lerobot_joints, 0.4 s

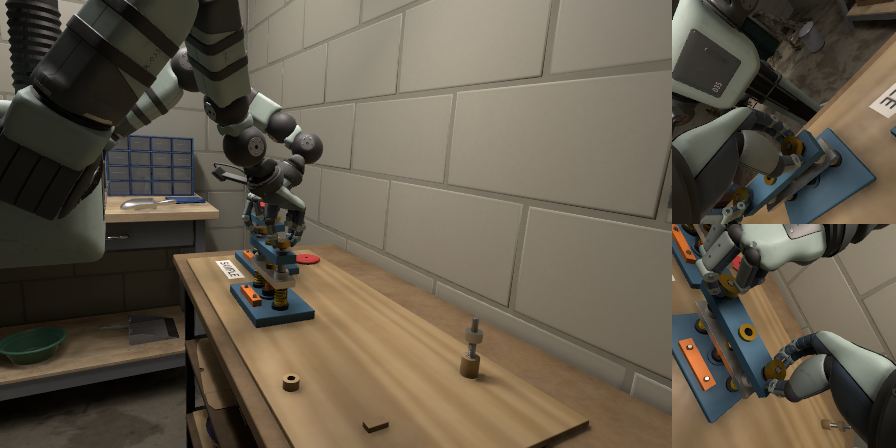R joints 151 15 42 133 34 8 -1, 427 -69 165, 0 0 -100, 95 30 0, 22, tips 11 22 104, 20 57 105, 5 56 105, -9 36 47. L joints 133 -3 24 83 -6 -86 -148, 429 62 164, 0 -1 -100, 100 4 0, 23, tips 13 -21 104, 20 -57 105, 5 -56 105, -8 -36 47. Torso joints 738. Base. Camera 146 -787 353, 47 86 -19, 88 -47 6
{"right_j1.pos": 151.0, "right_j2.pos": 15.2, "right_j3.pos": 42.1, "right_j4.pos": 132.9, "right_j5.pos": 33.8, "right_j6.pos": 8.4, "right_j7.pos": -1.0, "right_grip.pos": 27, "right_thumb_x.pos": 10.9, "right_thumb_y.pos": 21.6, "right_thumb_z.pos": 104.2, "right_index_x.pos": 20.1, "right_index_y.pos": 56.5, "right_index_z.pos": 105.0, "right_middle_x.pos": 5.3, "right_middle_y.pos": 55.9, "right_middle_z.pos": 105.2, "right_ring_x.pos": -8.8, "right_ring_y.pos": 36.1, "right_ring_z.pos": 46.9, "left_j1.pos": 133.3, "left_j2.pos": -3.4, "left_j3.pos": 24.3, "left_j4.pos": 83.0, "left_j5.pos": -5.8, "left_j6.pos": -85.5, "left_j7.pos": -148.4, "left_grip.pos": 28, "left_thumb_x.pos": 12.6, "left_thumb_y.pos": -21.4, "left_thumb_z.pos": 104.4, "left_index_x.pos": 19.9, "left_index_y.pos": -56.7, "left_index_z.pos": 105.4, "left_middle_x.pos": 5.2, "left_middle_y.pos": -56.4, "left_middle_z.pos": 104.6, "left_ring_x.pos": -8.3, "left_ring_y.pos": -36.2, "left_ring_z.pos": 46.7, "t1.pos": 738.0, "forward.pos": 0.0, "left.pos": 0.0, "turn_left.pos": 0.0}

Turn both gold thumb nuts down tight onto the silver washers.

{"right_j1.pos": 149.8, "right_j2.pos": 7.6, "right_j3.pos": 48.7, "right_j4.pos": 131.1, "right_j5.pos": 47.2, "right_j6.pos": 4.9, "right_j7.pos": 23.3, "right_grip.pos": 31, "right_thumb_x.pos": 11.3, "right_thumb_y.pos": 19.9, "right_thumb_z.pos": 104.2, "right_index_x.pos": 20.2, "right_index_y.pos": 58.6, "right_index_z.pos": 105.1, "right_middle_x.pos": 5.4, "right_middle_y.pos": 57.9, "right_middle_z.pos": 105.2, "right_ring_x.pos": -8.8, "right_ring_y.pos": 35.9, "right_ring_z.pos": 47.1, "left_j1.pos": 134.9, "left_j2.pos": -11.7, "left_j3.pos": 18.5, "left_j4.pos": 81.0, "left_j5.pos": -12.4, "left_j6.pos": -89.5, "left_j7.pos": -158.9, "left_grip.pos": 33, "left_thumb_x.pos": 12.7, "left_thumb_y.pos": -19.2, "left_thumb_z.pos": 104.4, "left_index_x.pos": 19.5, "left_index_y.pos": -58.9, "left_index_z.pos": 105.5, "left_middle_x.pos": 5.2, "left_middle_y.pos": -59.1, "left_middle_z.pos": 104.5, "left_ring_x.pos": -8.3, "left_ring_y.pos": -35.8, "left_ring_z.pos": 47.3, "t1.pos": 737.4, "forward.pos": 0.0, "left.pos": 0.1, "turn_left.pos": 0.0}
